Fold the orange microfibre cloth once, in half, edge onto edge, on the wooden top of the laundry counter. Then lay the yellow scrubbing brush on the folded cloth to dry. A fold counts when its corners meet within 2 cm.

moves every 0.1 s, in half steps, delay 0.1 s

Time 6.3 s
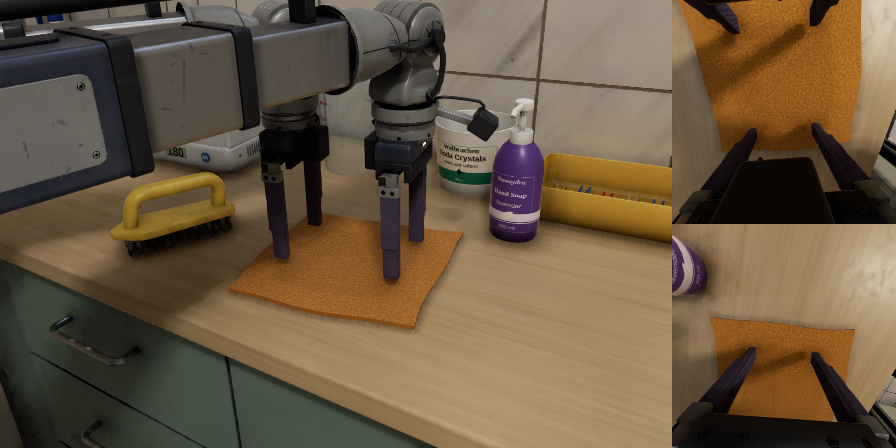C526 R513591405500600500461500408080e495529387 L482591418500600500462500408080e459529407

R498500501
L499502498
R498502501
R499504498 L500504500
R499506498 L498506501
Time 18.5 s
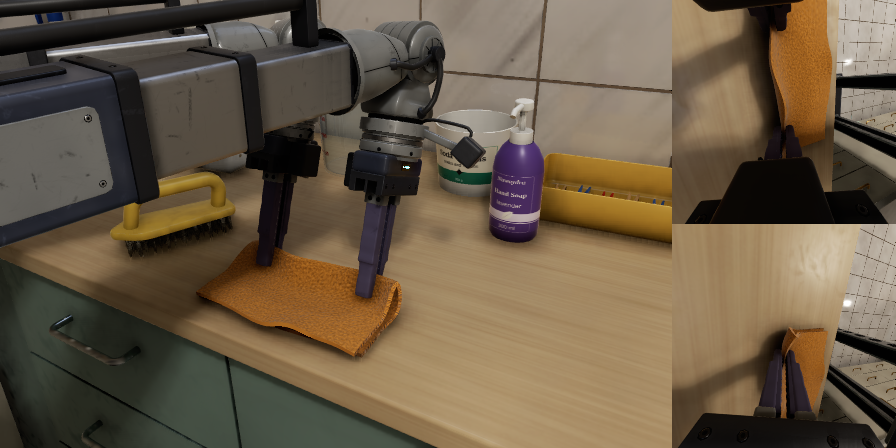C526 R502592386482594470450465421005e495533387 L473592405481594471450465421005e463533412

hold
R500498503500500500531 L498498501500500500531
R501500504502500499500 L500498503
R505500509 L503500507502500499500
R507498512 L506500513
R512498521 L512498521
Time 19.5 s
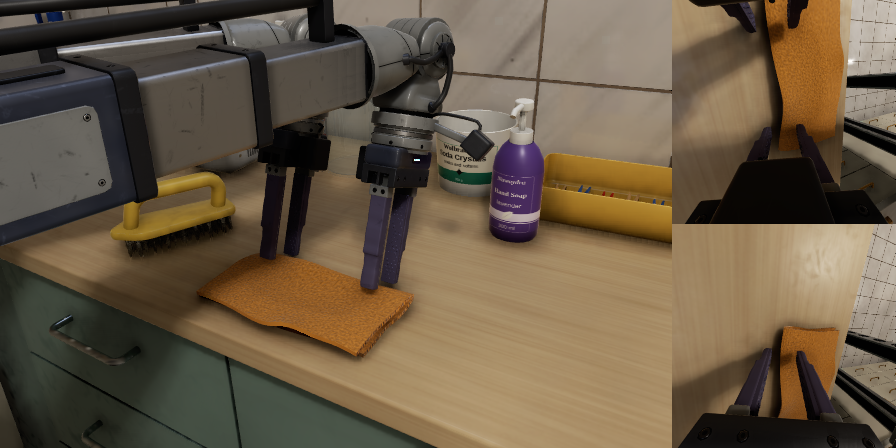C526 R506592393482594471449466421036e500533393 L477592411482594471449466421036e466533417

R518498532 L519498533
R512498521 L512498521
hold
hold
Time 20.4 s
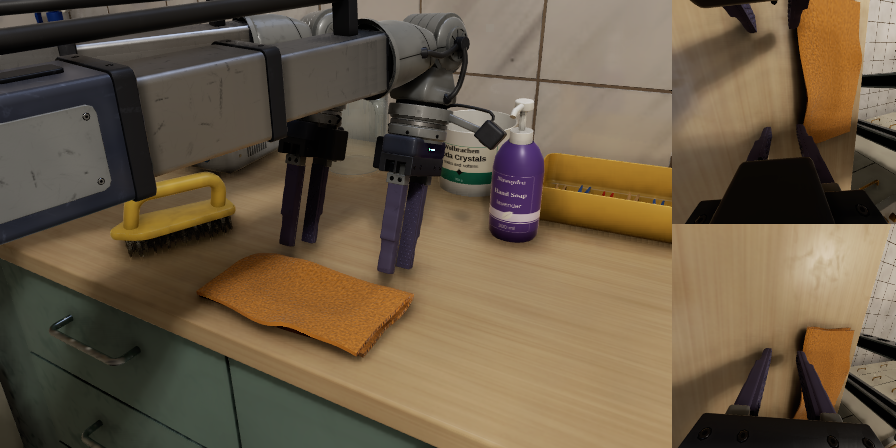C526 R510592400482594471449466421036e504533400 L481592418482594471449466421036e471533423

R497466500e502468499 L498466501e501468502
R497450500e503456503 L497450500e503456503
R497438500e505452506 L497438500e505452506
R500434500e506450508 L499434498e506450508
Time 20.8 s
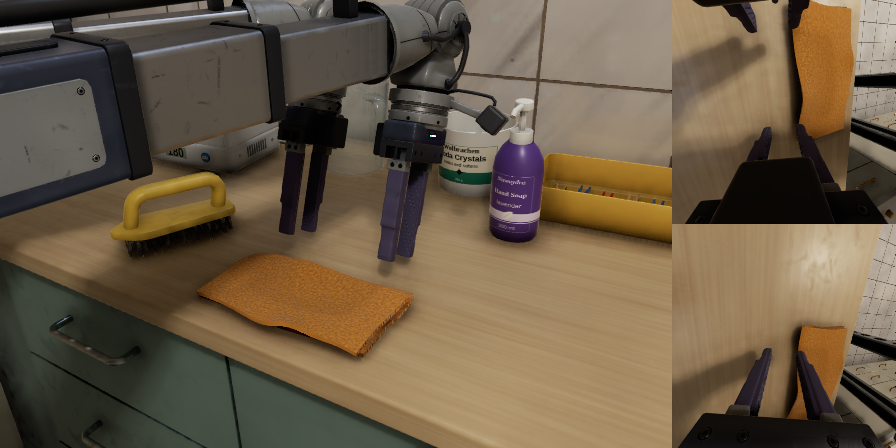C526 R510587400482594471449466421036e504528400 L481587418482594471449466421036e471528424

R500436500e505450503 L500436500e504450505
R498438501e503450503 L500438500e503450503
R497438500504498499500e500450500 L497438500e501450502
R497440500e500450500 L497438500e500450500
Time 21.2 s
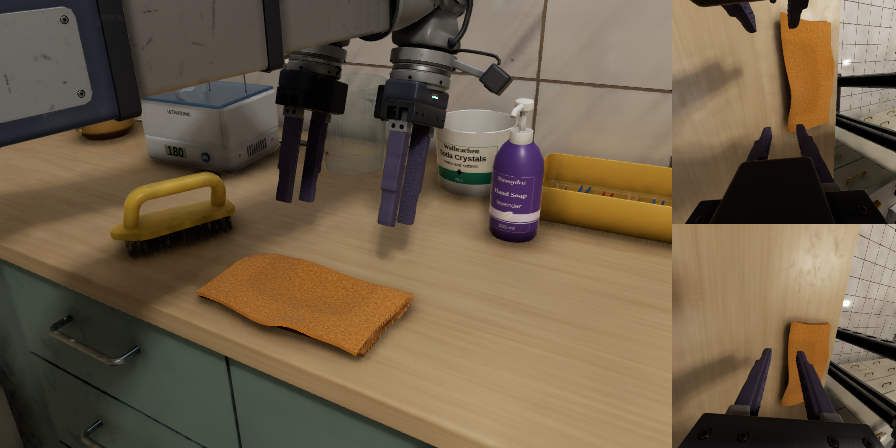C526 R511577400481593470450464421036e505518401 L482577418481593470450464421036e471518424

R499446498e499450496 L497446500e497450497
R500460500e498460494 L500460500e496460495
hold
hold
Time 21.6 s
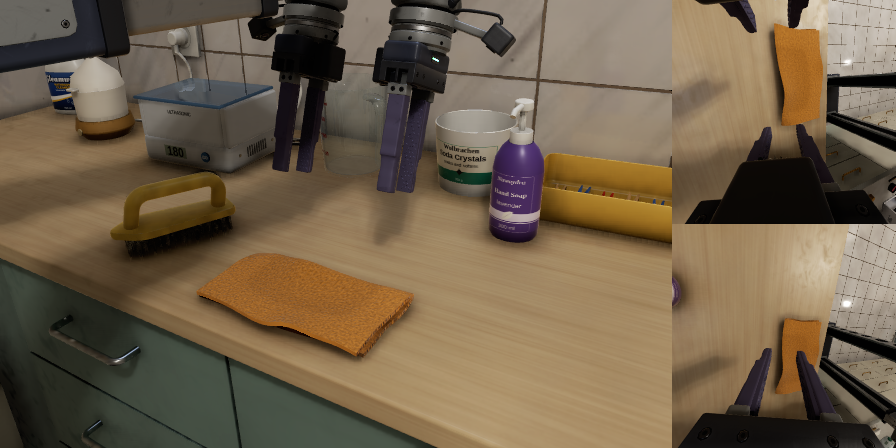C526 R510567400482594471450466420036e504508400 L481567418482594471449466421036e471508423

R497500500
hold
hold
R502498483502504499500 L487498506503492500532
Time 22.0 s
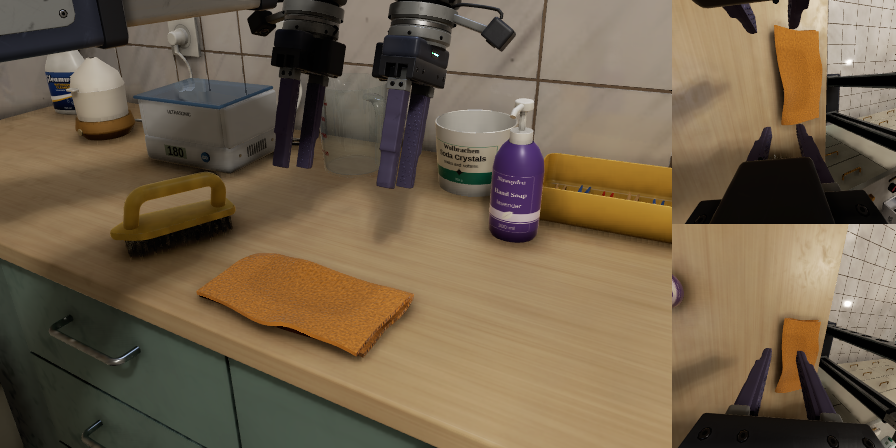C526 R510567400482594471450466420036e504508400 L482567418482594471449466421036e471508423

R506502467505508496500 L475502510507482502500
R508504447508510494500 L460504517511472501500
R509504436509512492500 L454504519514466501500
R509504431509512492500 L448506522516462500500
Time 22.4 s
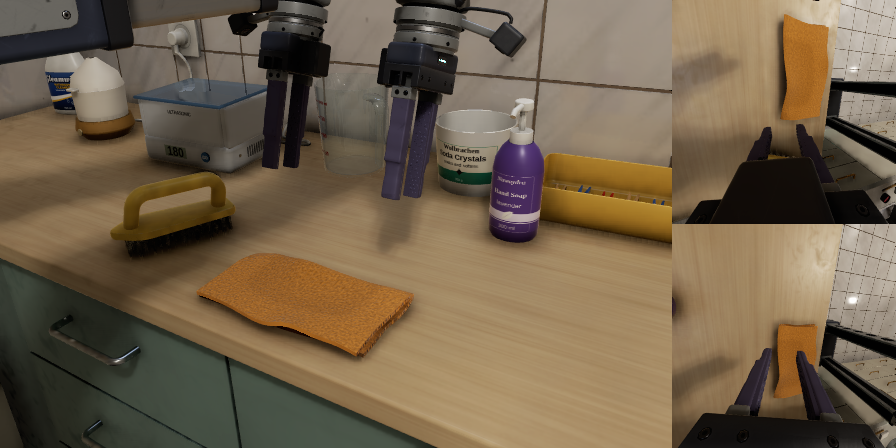C526 R512568393483595475445470422036e504508393 L477568420485595474461470413038e466508424

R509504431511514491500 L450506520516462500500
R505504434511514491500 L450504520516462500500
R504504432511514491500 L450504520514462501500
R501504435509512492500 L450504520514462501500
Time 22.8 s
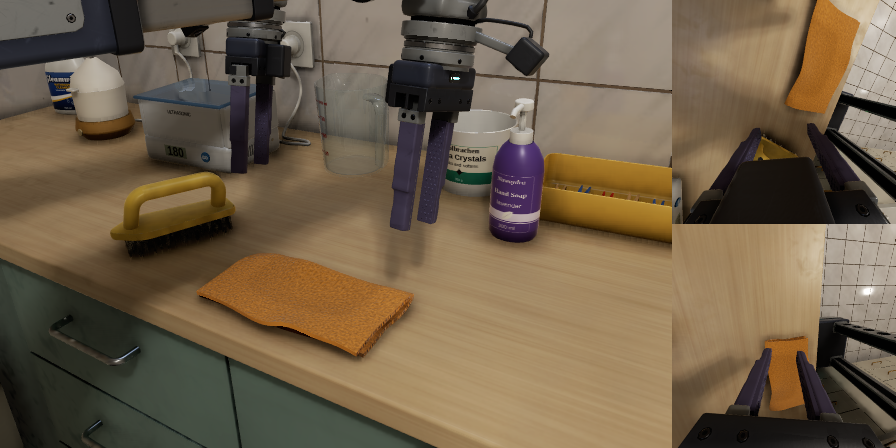C526 R513569379486598484437479426036e503508376 L467569424490598481485479403068e453508423

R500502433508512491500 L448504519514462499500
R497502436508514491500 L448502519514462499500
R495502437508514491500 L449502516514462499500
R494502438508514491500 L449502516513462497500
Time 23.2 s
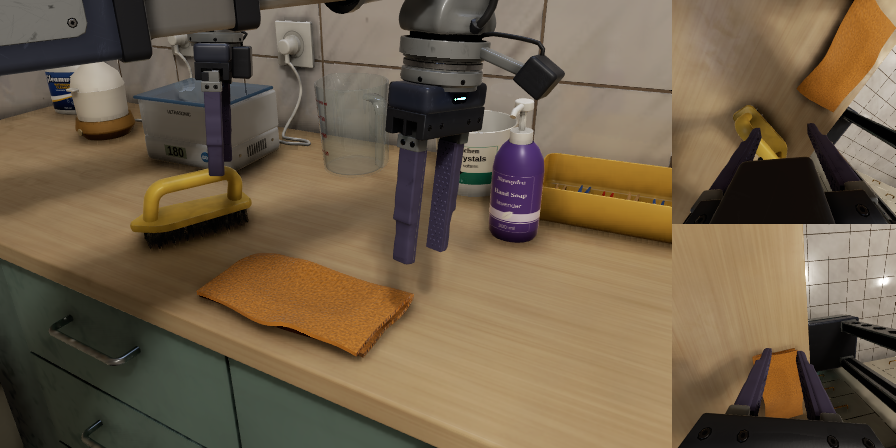C526 R514570367490599491429487430036e499508361 L457570428494599488510489401068e441508421

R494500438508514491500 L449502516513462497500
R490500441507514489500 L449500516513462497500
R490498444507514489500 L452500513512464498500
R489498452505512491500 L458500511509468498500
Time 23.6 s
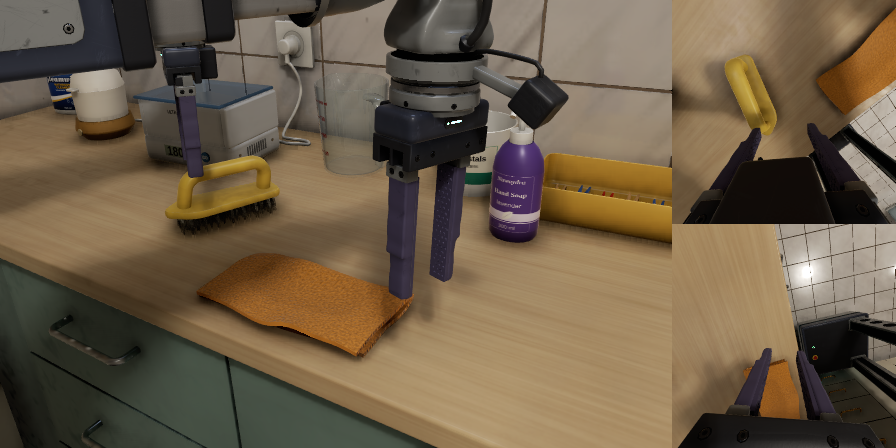C526 R512571355496600497422495437036e493508347 L448571431498600496535497406068e430508419

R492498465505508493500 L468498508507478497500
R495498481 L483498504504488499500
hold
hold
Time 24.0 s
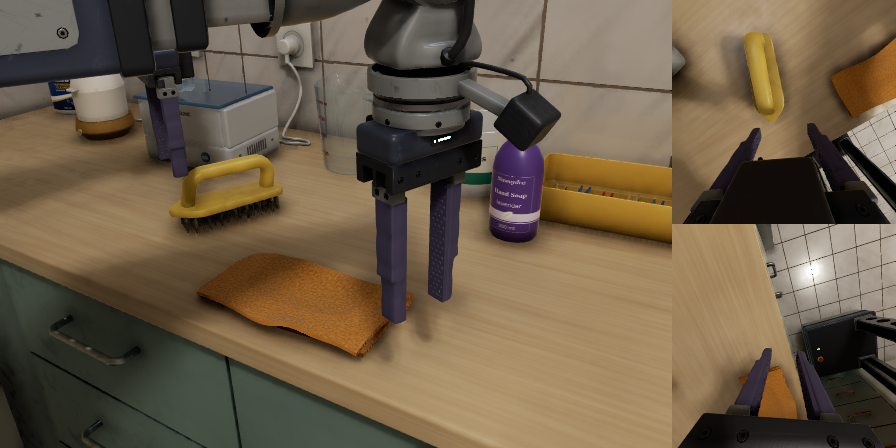C526 R511571348500600500419500441036e488508338 L442571432500600500548500412068e423508417

hold
hold
L525498531500496500500
L550498562502494499500
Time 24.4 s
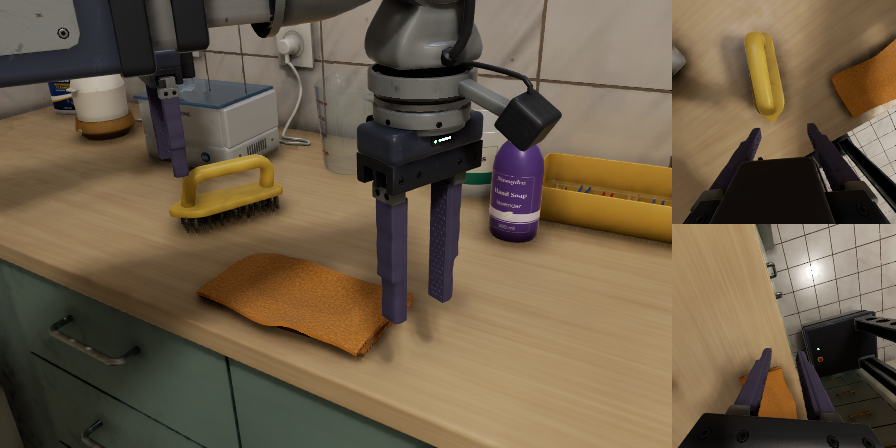C526 R511571348500600500419500441036e488508339 L442571432500600500548500412068e423508417

L567498582500492497500
L563500578499492498500
L542498551500494500500
hold
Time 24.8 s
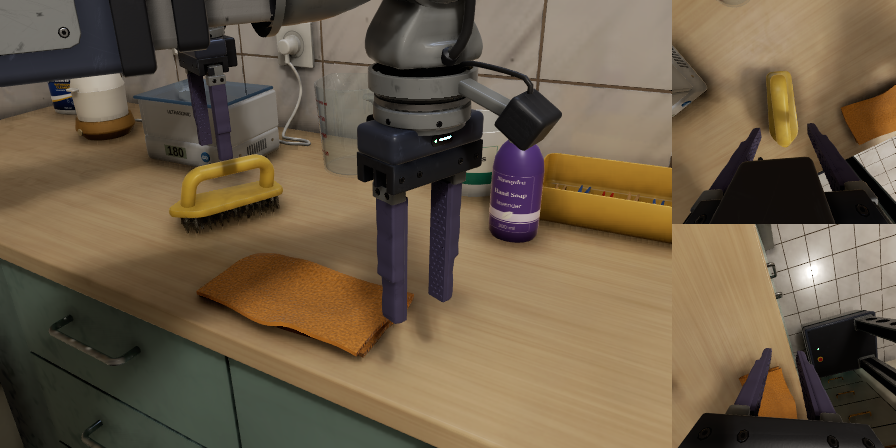C526 R511571349500600500420500441036e488508339 L454571447500600500552499415068e433508429

hold
hold
hold
R498500501 L500500500
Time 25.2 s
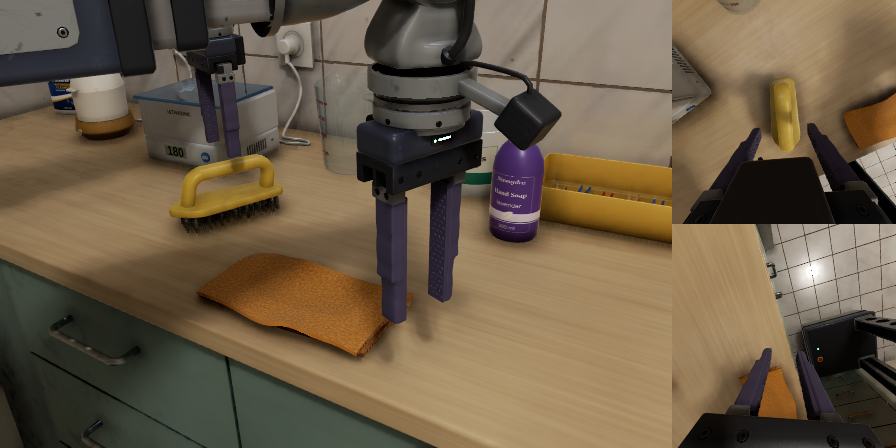C526 R511571348500600500420500441036e488508339 L455571448500600500553500415068e436508432

R498510501e500512500 L500510500e500512500
R500526500e500528500 L500526500e500528500
R500542500e500542500 L498542501e498542501
R500550500e500550500 L498550501e498550501
R498548501e500550500 L498550501e498550501
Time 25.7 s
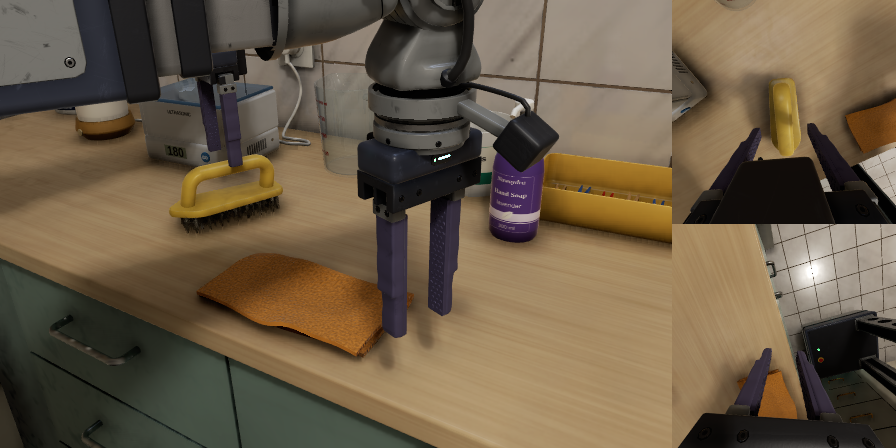C526 R511576349500600500420500441036e488515339 L455576448500600500553500415068e436515432

R498538501e500540500 L500538500e500540500
R498520501e500522500 L500520500e500522500
hold
hold
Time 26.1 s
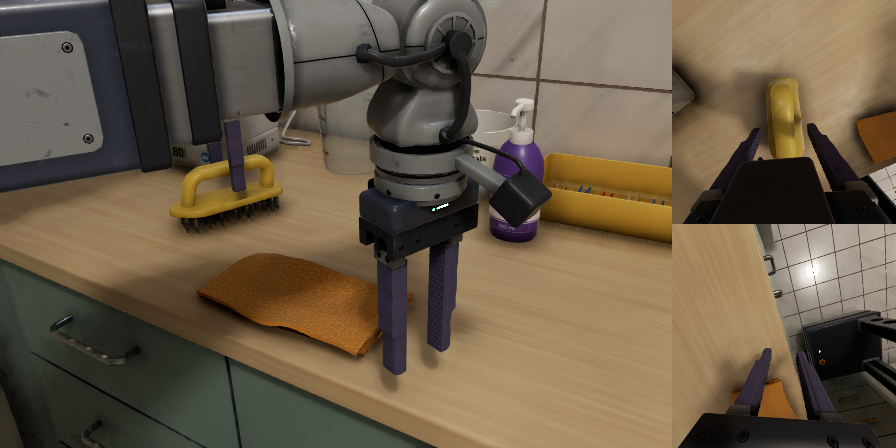C526 R511583349500600500420500441036e488520339 L456583448500600500553500415068e436520432

L497496500500500500460
L497498500500500500460
L500498500500500500460
L500498500
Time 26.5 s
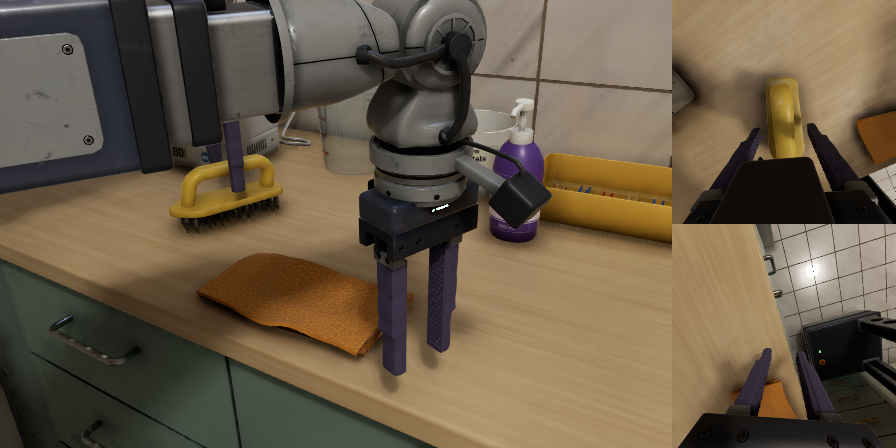C526 R511583349500600500420500441036e488520339 L455583448500600500553500415061e436520431

L500498500500500500460
L497498500500500500460
L498498501500500500460
L498498501500500500466
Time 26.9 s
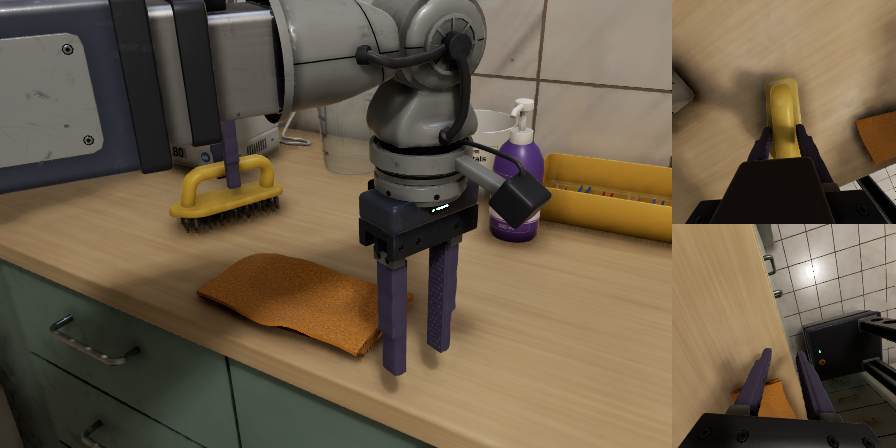C526 R511583349500600500420500441036e488520339 L455583448500600500553500415026e436520431

hold
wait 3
R499494498 L500494500
R499482498e499484498 L500482500e498484501
R500466500e500468500 L499466498e498468501
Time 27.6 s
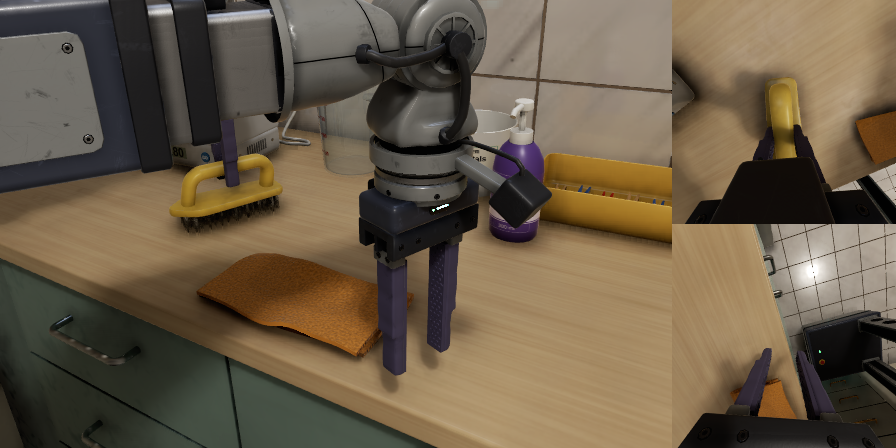C526 R511583349500600500420500441036e488520339 L455583448500600500553500415025e436520431

R498456501e500458500 L497456500e498458501
R498460501e500462500 L497460500e498462501
L498476501
R500492500 L500492500
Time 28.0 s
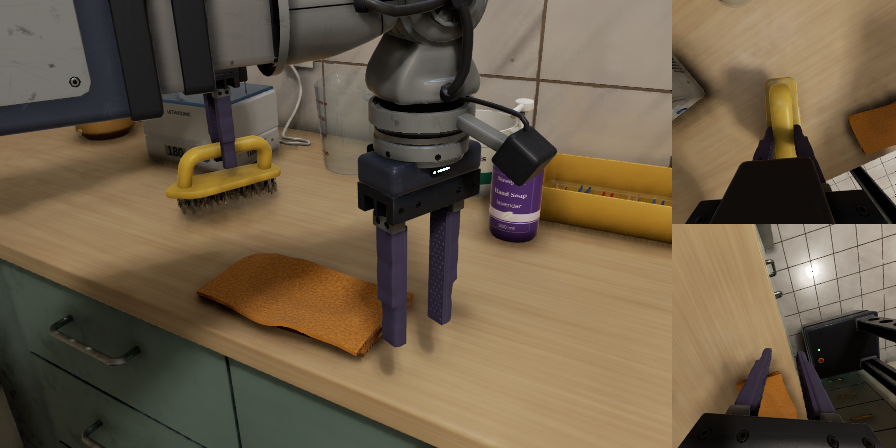C526 R511576349500600500419500441036e488513339 L455575448500600500553500415025e436513431

hold
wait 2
R497494500 L498494501
R497484500e497486500 L498482501e498486501
R498470501e500472500 L498470501e498472501
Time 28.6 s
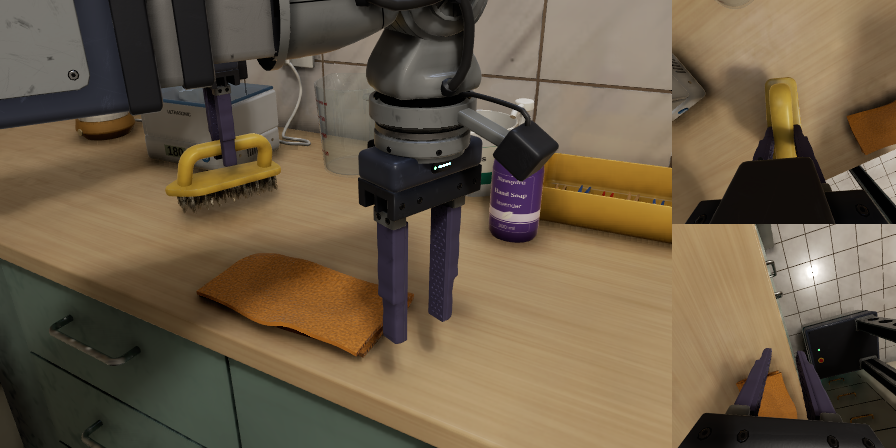C526 R511575349500600500420500441036e488512339 L455575448500600500553500415025e436512431

R500464500e500466500 L499462498e500466500
R500470500e500472500 L499470498e500472500
hold
hold
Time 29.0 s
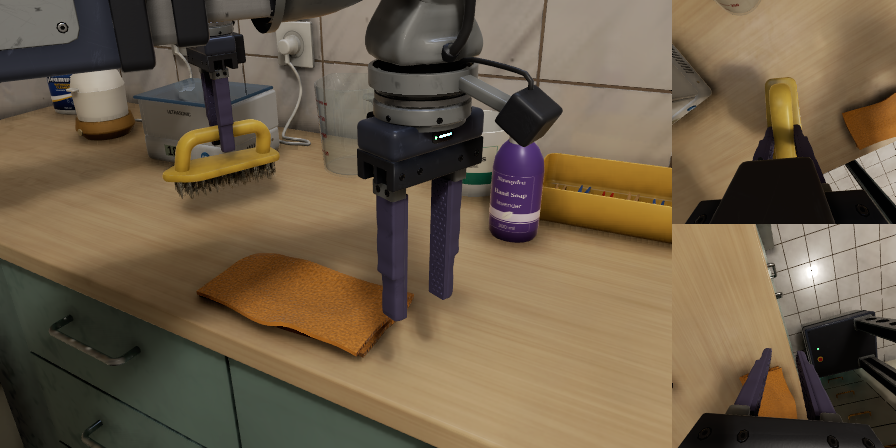C526 R511570349500600500420500441036e488507339 L455570448500600500553500415025e436507431

hold
L507498484500508500500
L516498466500520500500
L527498445500532500500
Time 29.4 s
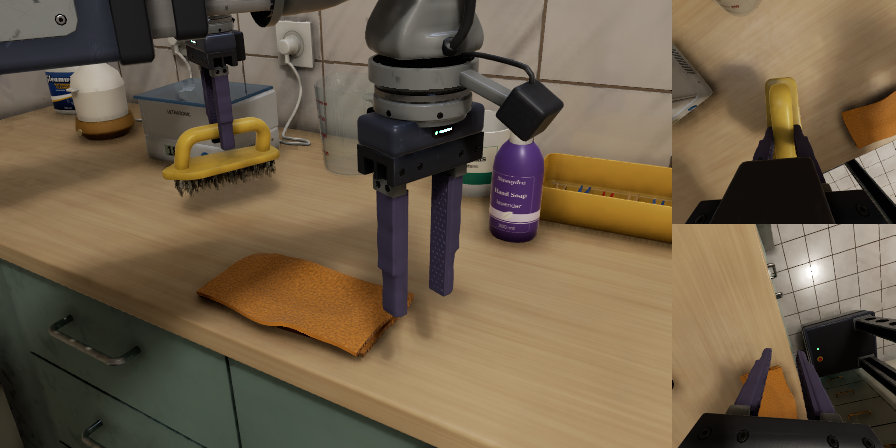C526 R511569349500600500420500441036e488507339 L456569447500600500551500414025e436507431

L531498434499538498500
L536498427499540498500
L536498427500540500500
L536498427500540500500
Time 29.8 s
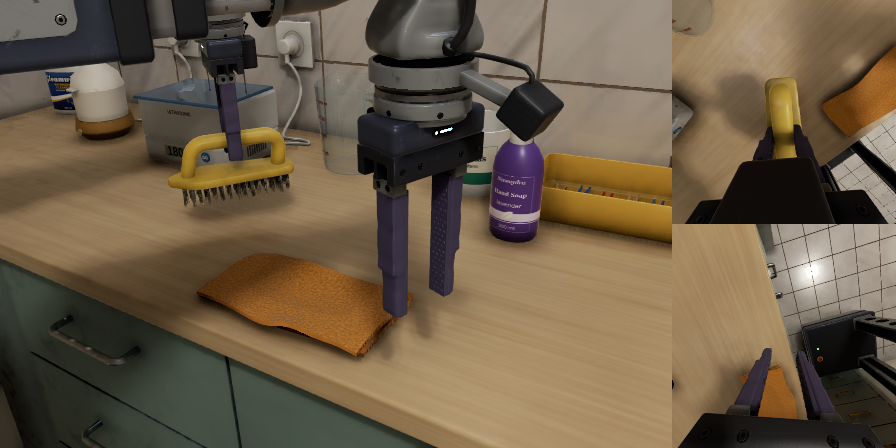C526 R511569349500600500420500441036e488507339 L462569435500600500530500405025e441507421

L536498424500542500500
L536498427499542498500
L536498427500542500500
L536498427498540501500
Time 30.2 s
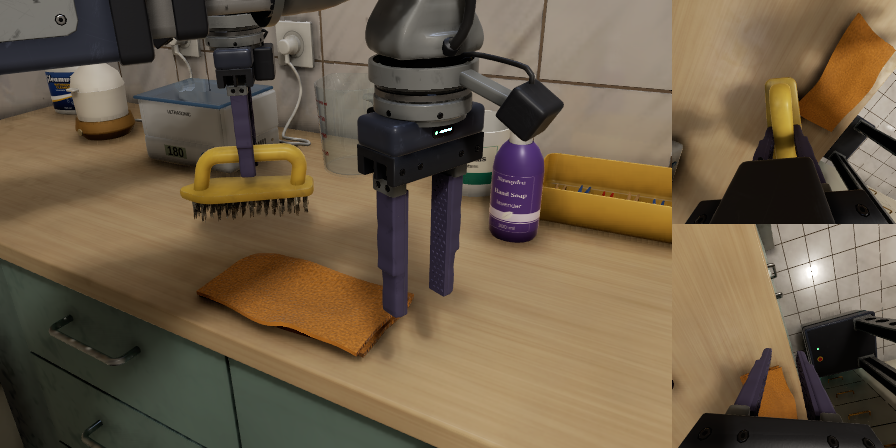C526 R511569349500600500420500441036e488507339 L469569420500600500502500400025e447507408

L536498427498540501500
L536498427499542498500
L536498427499542498500
L536498427500542500500
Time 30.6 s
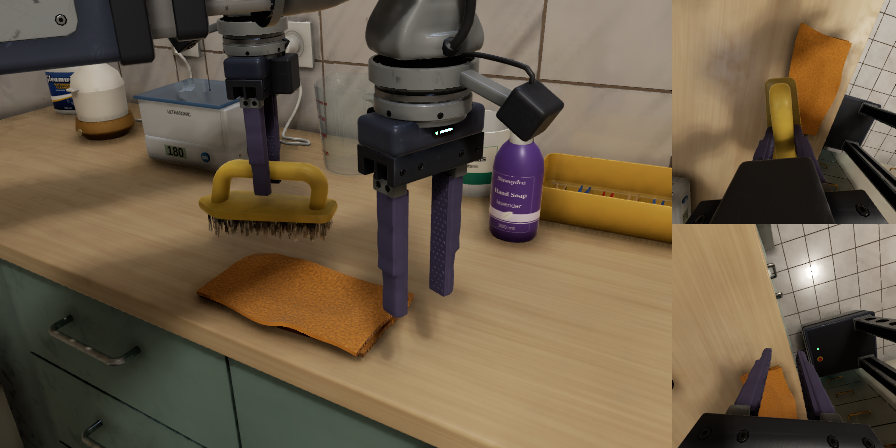C526 R511569348500600500420500441036e488507339 L476569406500600500475500403025e453507397

L534498428500540500500
L529498440500534500500
L520498458499524498500
L510498477499514498500
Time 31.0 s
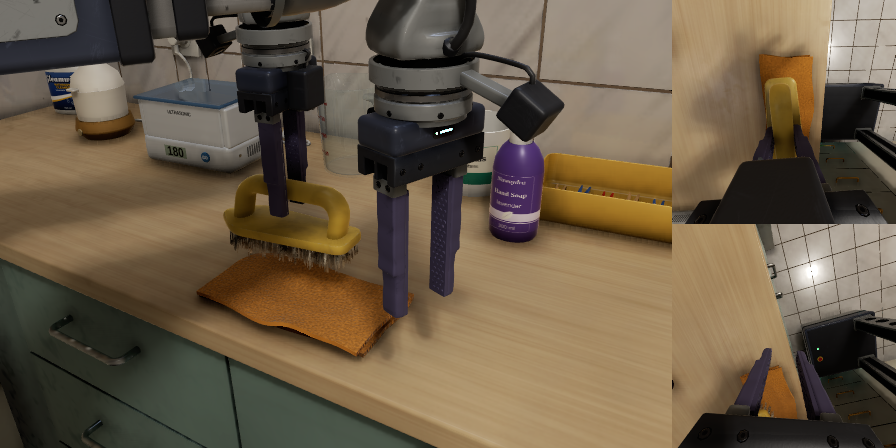C526 R511569348500600500420500441036e488507339 L483569392500600500450500413025e459507386

hold
hold
hold
hold
hold
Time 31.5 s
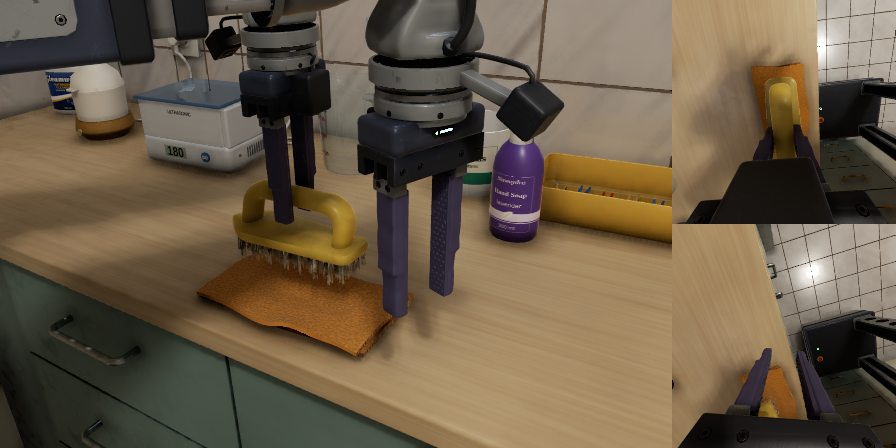C526 R511569348500600500419500441036e488507339 L485569389500600500445500417025e460507383

R498500501
L498500501
R498502501 L498502501
R498504501 L498504501
R498504501 L498504501
R498504501 L500504500
R497504500 L500504500
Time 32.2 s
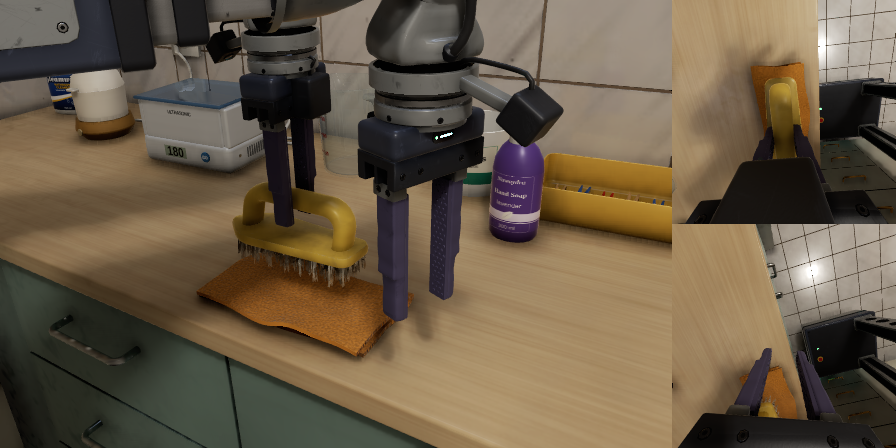C526 R511570349500600500420500441036e488508339 L485570389500600500445500417025e460508383

R497506500 L498506501
R498508501 L498506501
R498508501 L498508501
R498508501 L498508501
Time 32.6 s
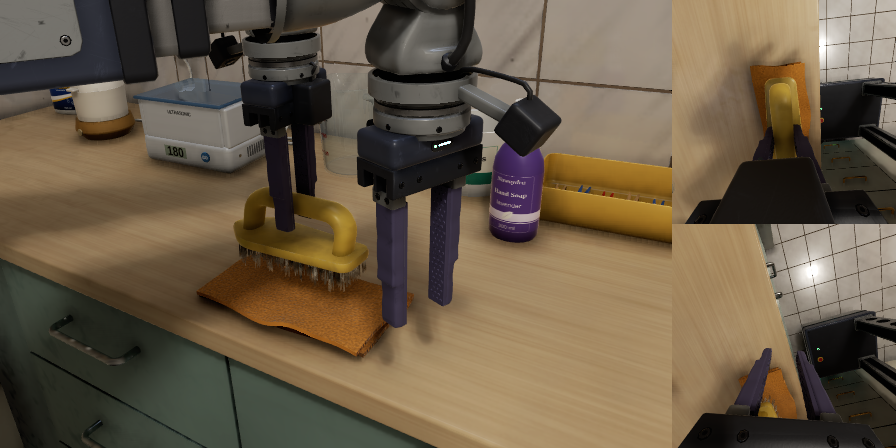C526 R511572348500600500420500441036e488509339 L485572389500600500445500417025e460509383

R498508501 L498508501
R498508501 L498508501
R498510501 L498508501
R498510501 L497510500
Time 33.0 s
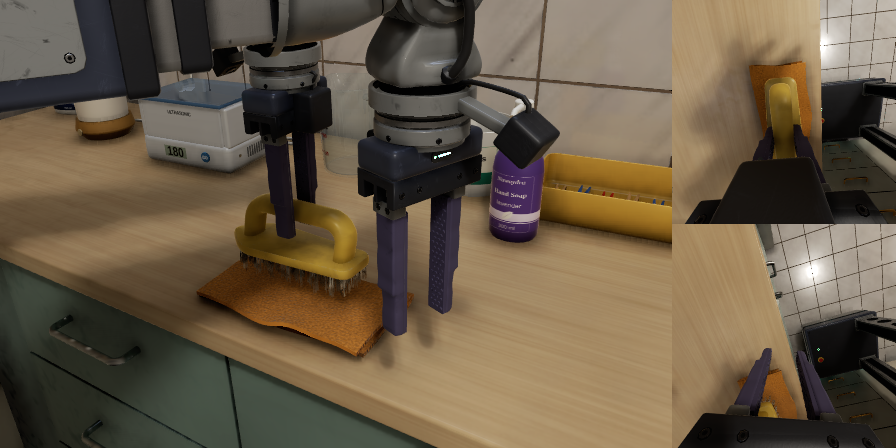C526 R511574349500600500420500441036e488511339 L485574389500600500445500417025e460511383

R500510500 L497510500
R500510500 L500510500
R497510500 L500510500
R497510500 L498510501
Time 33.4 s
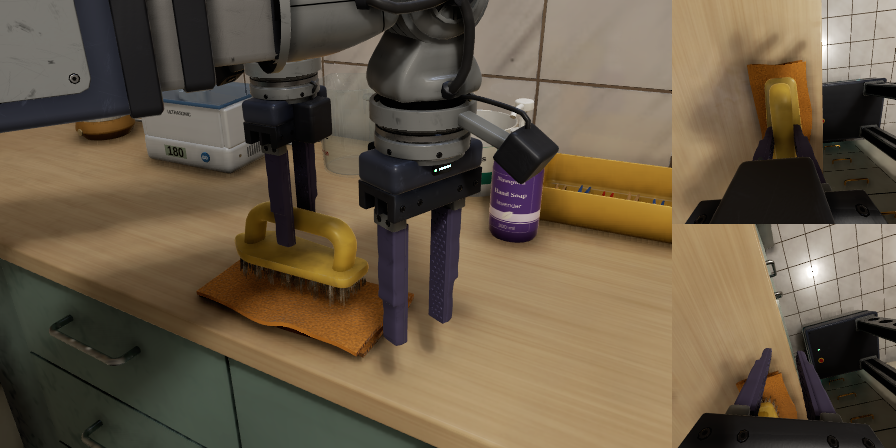C526 R511576348500600500420500441036e488513339 L485576389500600500445500417025e460513383

R498510501 L498508501
R498510501 L498508501
R498510501 L498508501
R498508501 L497508500
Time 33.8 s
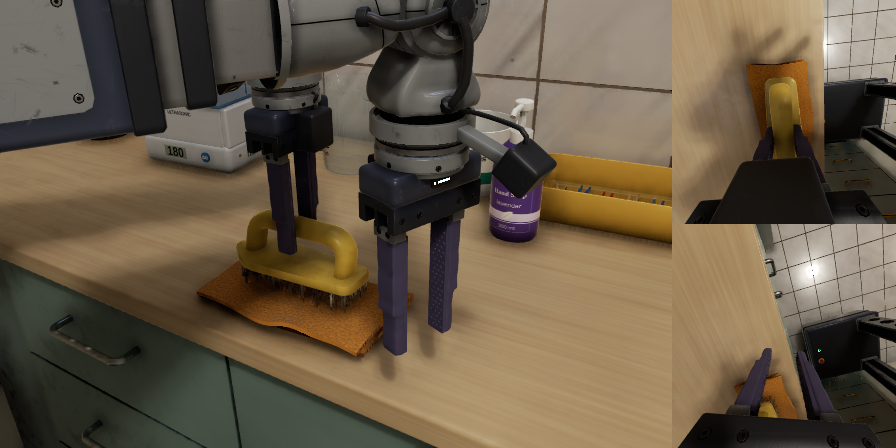C526 R511578348500600500420500441036e488515339 L485578389500600500445500417025e460515383

R498508501 L498508501
R498508501 L498508501
R498508501 L498506501
R498506501 L498506501
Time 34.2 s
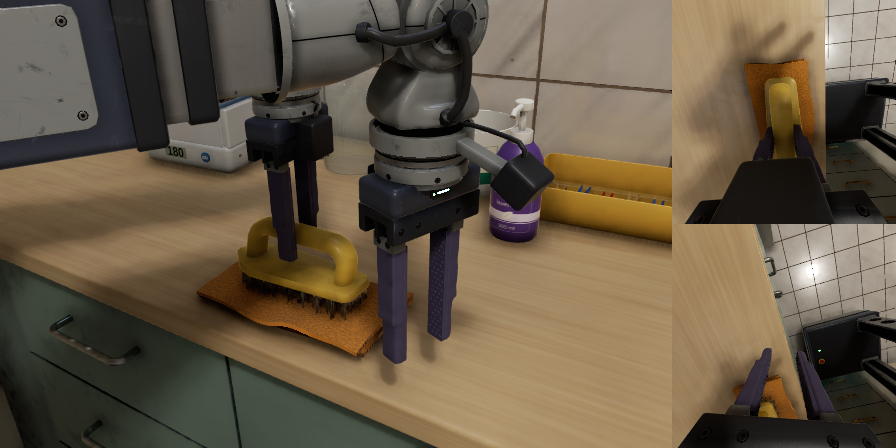C526 R511580349500600500420500441036e488517339 L485580389500600500445500417025e460517383

R498496501e500498500 L498496501e500498500
hold
hold
hold
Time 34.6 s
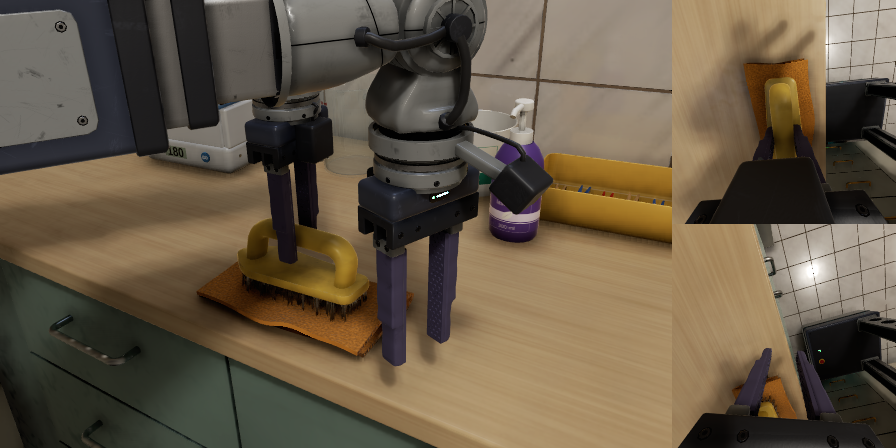C526 R511580349500600500420500441036e488518339 L485580389500600500445500416025e460518383

hold
L498498501500500500535
hold
hold
hold
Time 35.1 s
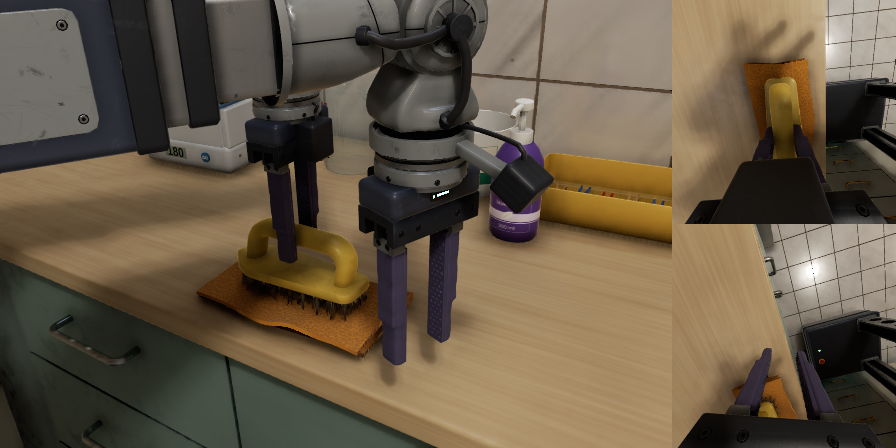C526 R511580349500600500420500441036e488518339 L485580389500600500445500416030e460518383

hold
hold
hold
hold
